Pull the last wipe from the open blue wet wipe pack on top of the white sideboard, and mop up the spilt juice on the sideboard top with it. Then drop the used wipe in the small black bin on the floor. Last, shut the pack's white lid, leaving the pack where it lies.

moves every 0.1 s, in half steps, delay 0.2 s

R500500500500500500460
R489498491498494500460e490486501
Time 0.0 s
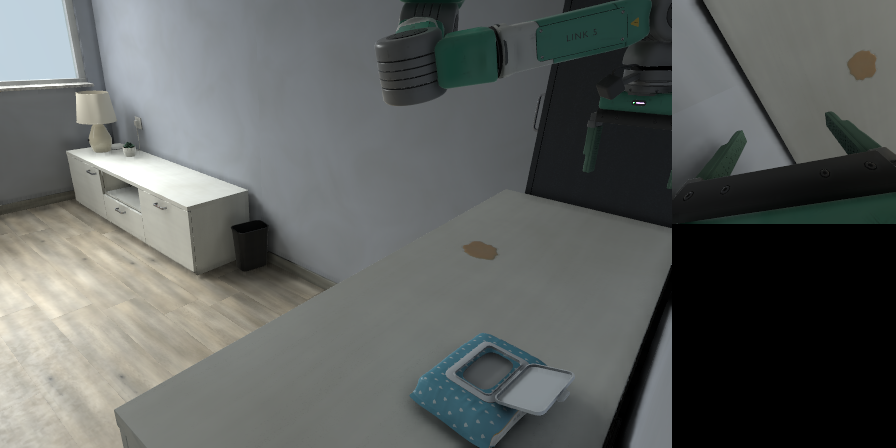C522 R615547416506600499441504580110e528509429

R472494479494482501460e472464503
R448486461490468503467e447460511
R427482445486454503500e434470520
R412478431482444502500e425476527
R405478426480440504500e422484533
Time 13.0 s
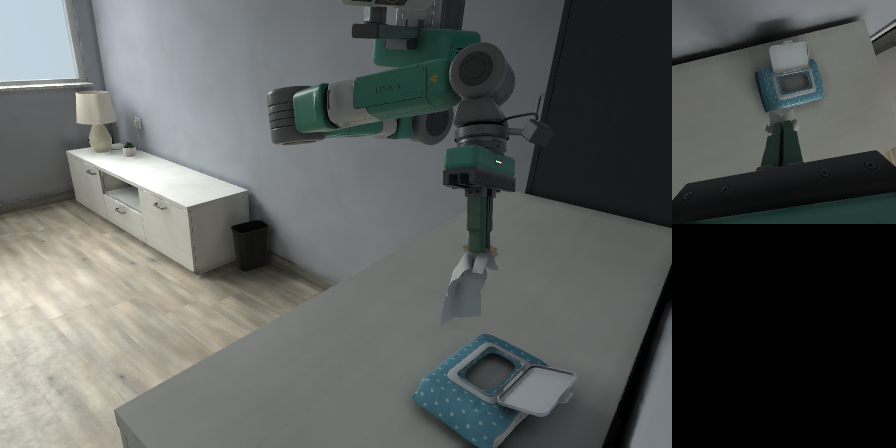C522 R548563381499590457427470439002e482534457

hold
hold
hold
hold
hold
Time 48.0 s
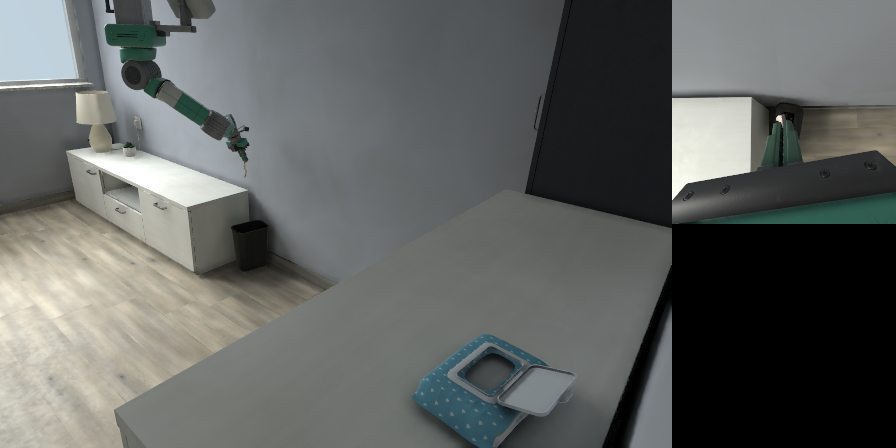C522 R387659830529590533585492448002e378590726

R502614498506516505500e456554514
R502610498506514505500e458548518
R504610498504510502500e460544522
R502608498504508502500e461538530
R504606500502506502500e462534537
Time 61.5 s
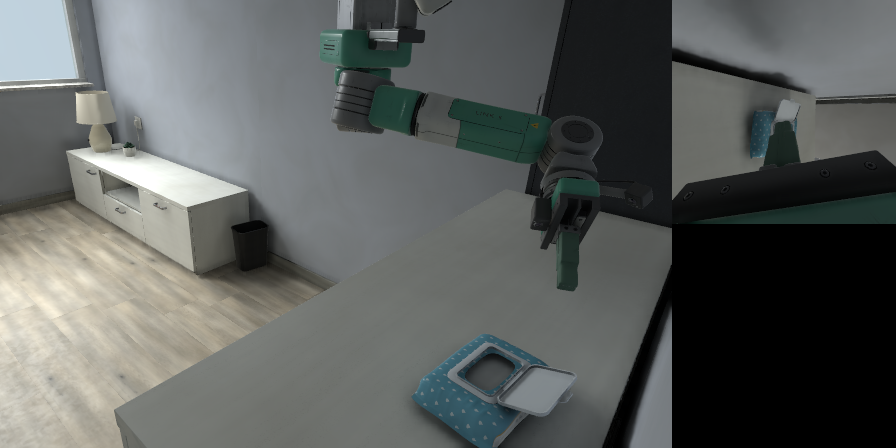C522 R573571368474557422482418446000e512526455

R508570438
R494576433
R481570442e536544499
R476558457
R471536469
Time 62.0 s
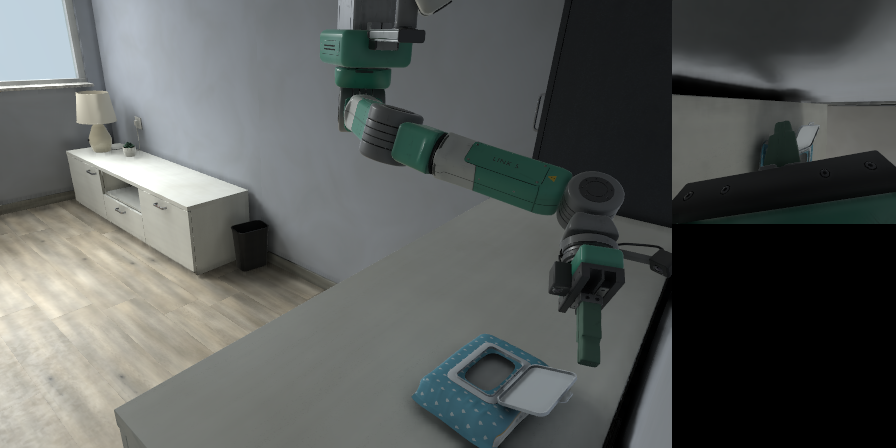C522 R576588352473557423481418446000e526540454

R470518473
R478500480
R487492489
R494480495
R496470500
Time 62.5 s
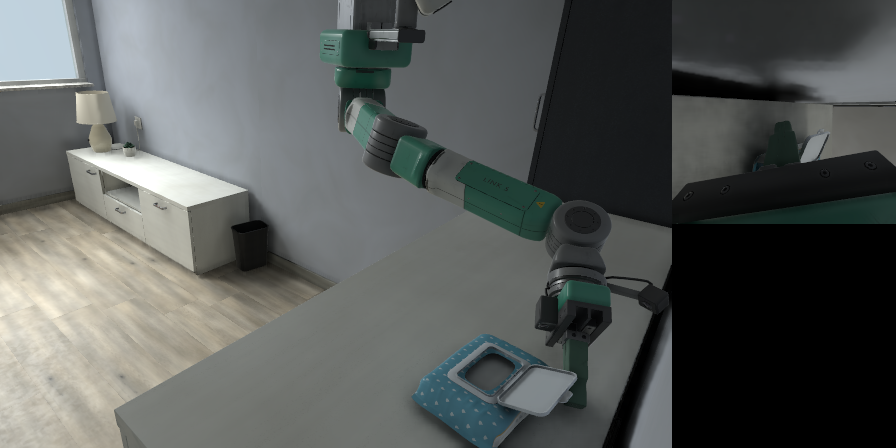C522 R569594345473557422481418446000e528545454

R493460507
R489454515
R480454522504500496500
R471458529511498491500e438460500
R460466538515496487500e419458504
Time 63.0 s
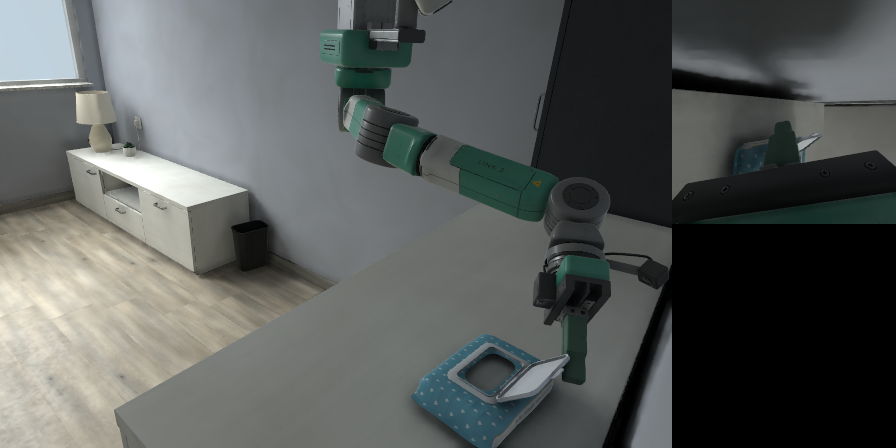C522 R567585347474557422481418446000e524541454

R453478546517494486500
R451496546520494484500
R452506538522496482500
R458518516520496482500
R466526501520496482500
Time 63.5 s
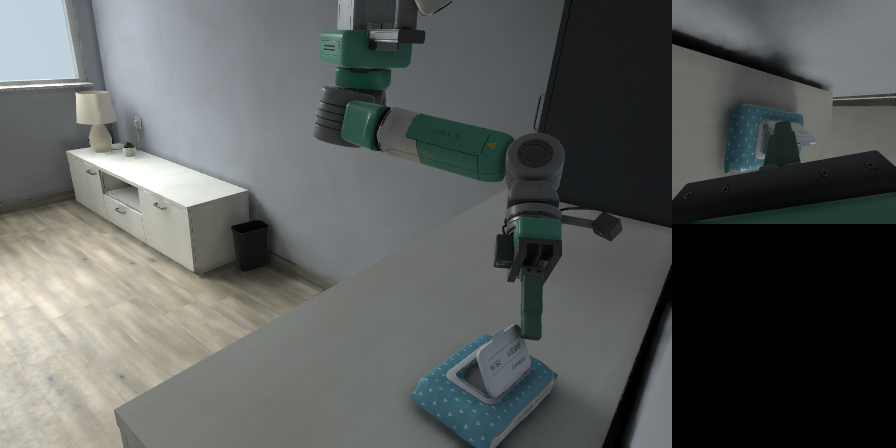C522 R557579357484570430474429435000e504533455

R478530498517496486500
R492530503515496487500
R500530504
R500526502
hold
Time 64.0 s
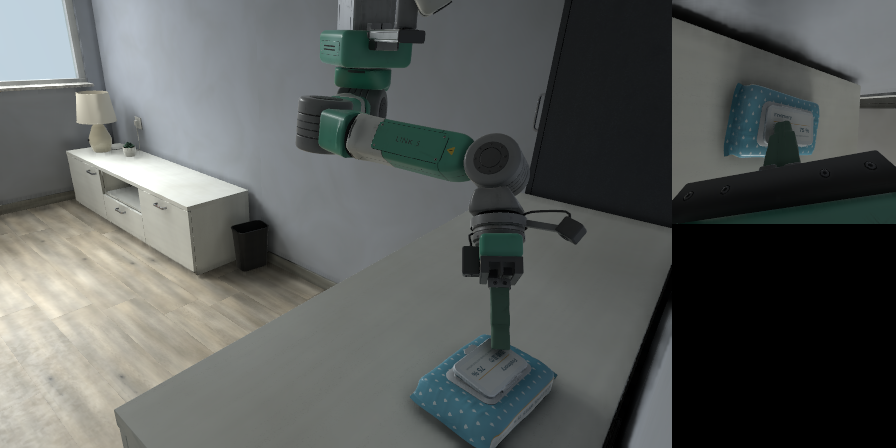C522 R551585359496581441468443424000e495537457

R498512500
hold
hold
hold
R500492500502500500500e502486502
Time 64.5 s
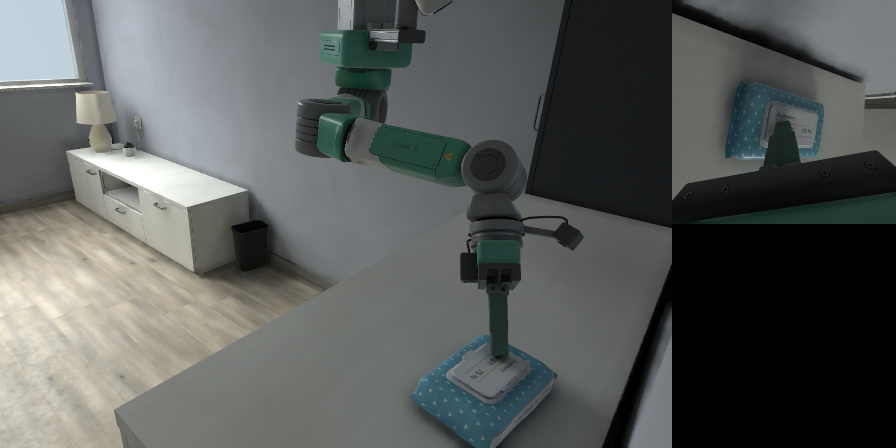C522 R551587359496581441468443424000e494538457

R498470504502500498540
R496438516504498496540
R495418532509498493540
R496410544511498491540
R495416548513498491538e472458515
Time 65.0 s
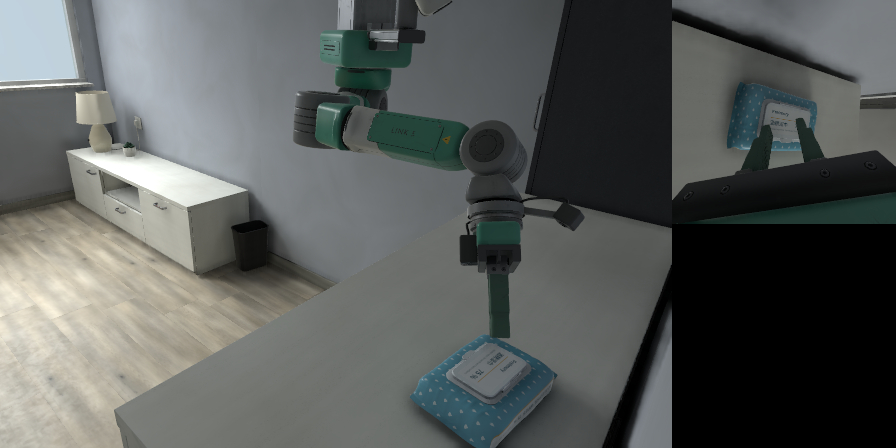C522 R551579361498582443468445423045e494535457

R496436540511496493500e476462516
R497456528507498495500e485478509
R499478514504500496500e491488507
R499492506502500498500e498494502
hold
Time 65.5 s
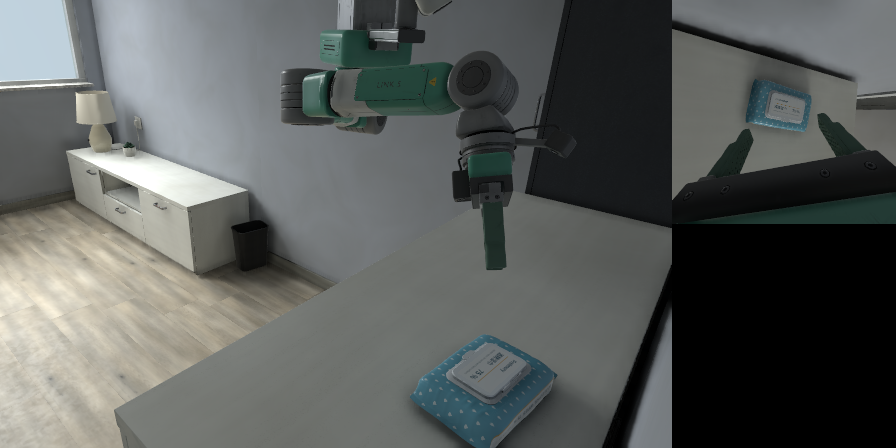C522 R550563370505586449466454418090e487526461

R500502500
hold
hold
hold
hold
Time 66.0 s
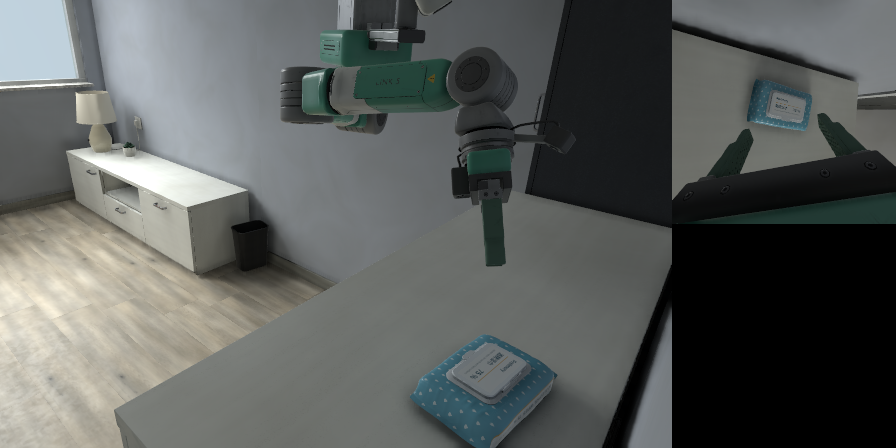C522 R550562370505586450466454418090e487525461

hold
hold
hold
hold
hold
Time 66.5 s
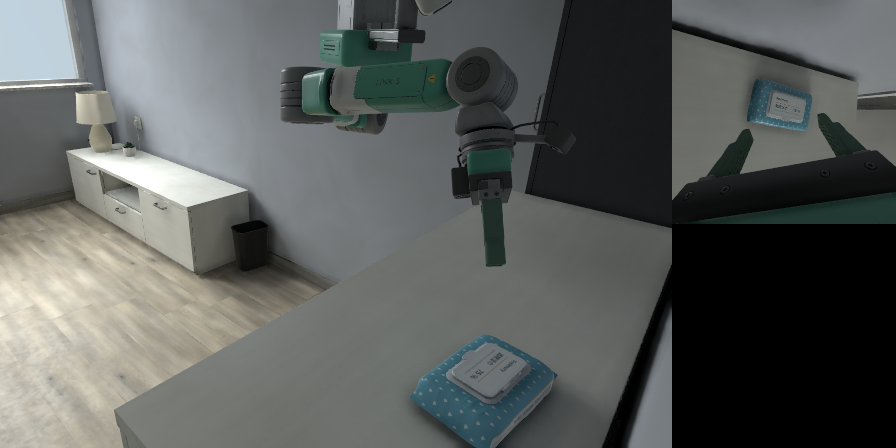C522 R550562370505586450466454418090e487525461

hold
hold
hold
hold
hold
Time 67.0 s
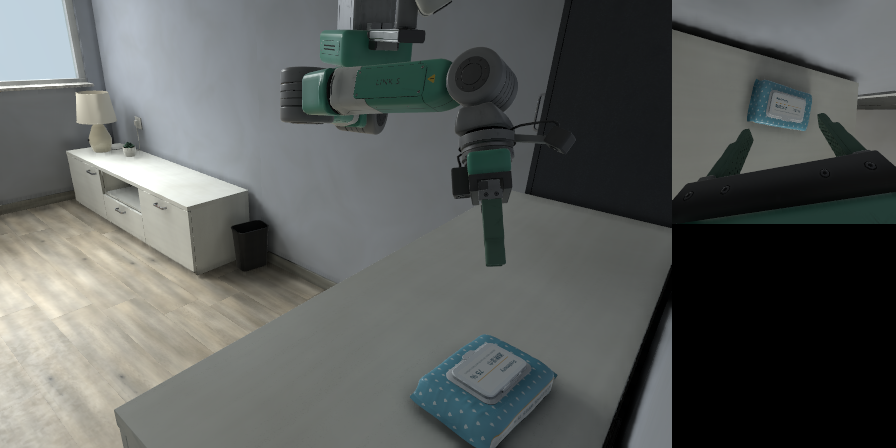C522 R550562370505586450466454418090e487525461

done
